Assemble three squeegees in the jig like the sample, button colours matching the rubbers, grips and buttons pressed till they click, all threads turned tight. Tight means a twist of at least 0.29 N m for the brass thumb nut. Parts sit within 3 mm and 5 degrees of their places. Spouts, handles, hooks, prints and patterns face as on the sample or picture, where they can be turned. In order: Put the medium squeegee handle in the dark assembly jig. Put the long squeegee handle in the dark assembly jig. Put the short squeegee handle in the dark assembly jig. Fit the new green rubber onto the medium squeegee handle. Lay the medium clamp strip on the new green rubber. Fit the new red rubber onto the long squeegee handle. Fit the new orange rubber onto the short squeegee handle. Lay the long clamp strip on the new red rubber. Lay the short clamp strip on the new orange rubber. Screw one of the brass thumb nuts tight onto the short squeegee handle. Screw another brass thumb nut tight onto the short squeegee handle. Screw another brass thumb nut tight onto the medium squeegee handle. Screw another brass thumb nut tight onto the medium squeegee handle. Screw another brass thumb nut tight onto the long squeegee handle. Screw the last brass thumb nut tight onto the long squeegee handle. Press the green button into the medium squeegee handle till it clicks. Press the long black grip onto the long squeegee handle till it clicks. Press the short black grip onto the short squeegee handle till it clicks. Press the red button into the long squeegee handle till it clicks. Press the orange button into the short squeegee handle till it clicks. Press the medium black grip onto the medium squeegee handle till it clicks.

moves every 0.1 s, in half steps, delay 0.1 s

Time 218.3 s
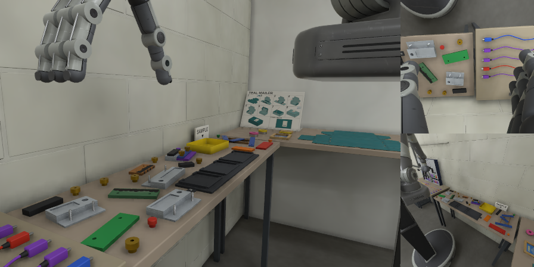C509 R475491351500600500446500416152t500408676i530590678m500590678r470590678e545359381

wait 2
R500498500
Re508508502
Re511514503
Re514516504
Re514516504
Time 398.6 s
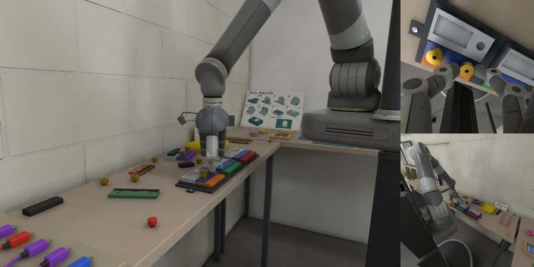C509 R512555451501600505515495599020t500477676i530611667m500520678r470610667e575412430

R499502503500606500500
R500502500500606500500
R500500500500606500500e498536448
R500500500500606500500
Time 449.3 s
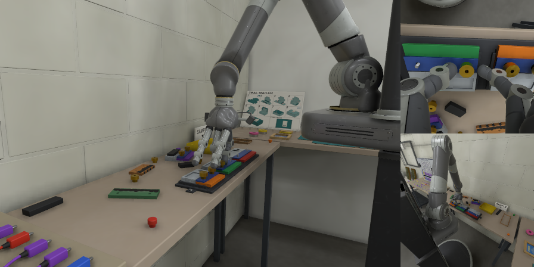C509 R521556468498600496464495407033t500471676i530625657m500528678r470624657e575403471

R500500500499388498500
R500500500498388501500e494506526
R500500500498390501500
R500500500500392500500
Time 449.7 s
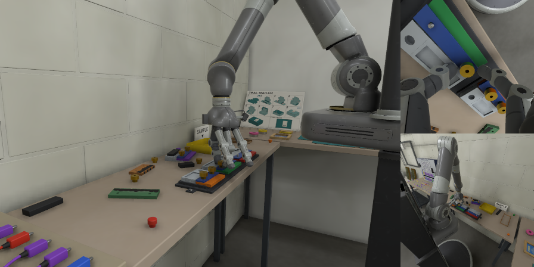C509 R521556468502600495548495412033t500471676i530625657m500528678r470624657e574405479

R500500500500408500500
R500500500500432500500
R500500500500464500500
hold
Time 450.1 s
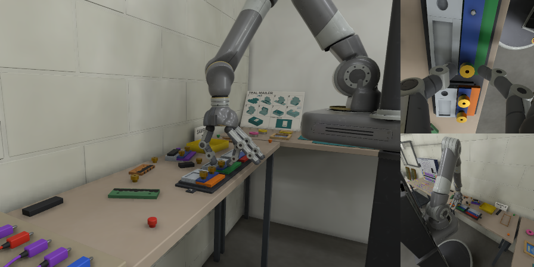C509 R521556468505600498593495464033t500471676i530625657m500528678r470624657e573406484

R500500500500500500500
hold
Rt500503500m500498500
Rt500505500m500496500
R502498499500504500500t500505500m500496500
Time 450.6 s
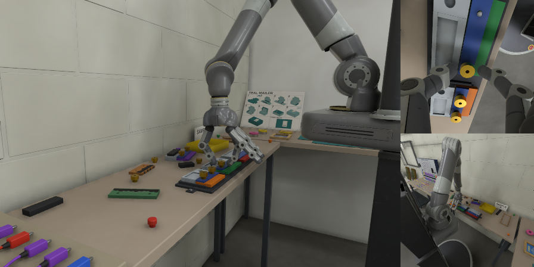C509 R521556468505600498595495469033t500471676i530625657m500527678r470624657e573406484

R502498499500510500500t500505500m500496500
R500500500500516500500t500505500m500496500
R500500500500532500500t500500499m500496500
R500500500500554500500t500501500m500499500
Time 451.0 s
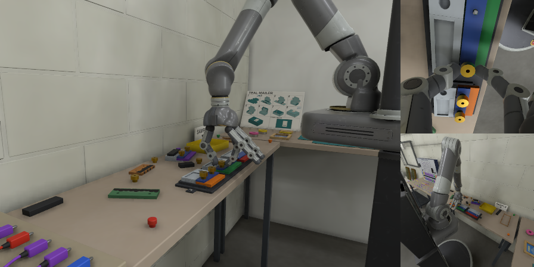C509 R521556468505600498591495459021t500478676i530625657m500522678r470624657e573406484

R501500502500578500500t500502499i500496504m500497499r500498502
R500500500500598500500t500503499i500493506r500496504
R500500500500610500500t500504499i500493506m500496499r500495505e506492466
R500500500500612500500r500495504
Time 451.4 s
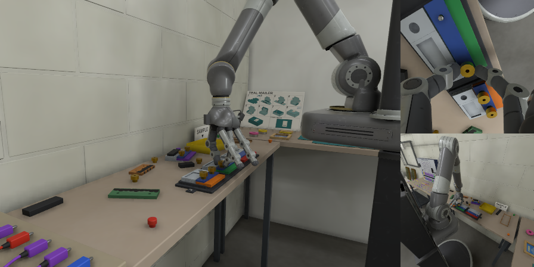C509 R521556468502600495547495412021t500477676i530620661m500521678r470622660e574405480

R502498499500610500500i500495503
R502498499500612500500i500496503
R500500500500612500500i500495503r500501499
R500500500500610500500i500496503
